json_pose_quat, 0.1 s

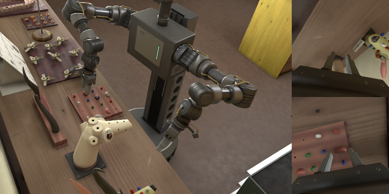R 501 -94 62, 14 -3 -99, -19 -98 0, 51. L 532 512 204, 50 -9 -86, 82 35 45, 34. Base. Camera 1165 901 1162, -56 -46 -68, -72 68 13
{"right": {"position": [0.501, -0.094, 0.062], "rotation": [0.007, 0.993, -0.093, 0.072], "gripper": 0.051}, "left": {"position": [0.532, 0.512, 0.204], "rotation": [0.241, 0.560, 0.785, 0.112], "gripper": 0.034}, "base": [0.000, 0.000, 0.000]}

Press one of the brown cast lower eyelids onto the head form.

{"right": {"position": [0.502, -0.094, 0.062], "rotation": [0.006, 0.993, -0.093, 0.072]}, "base": [0.000, 0.000, 0.001]}
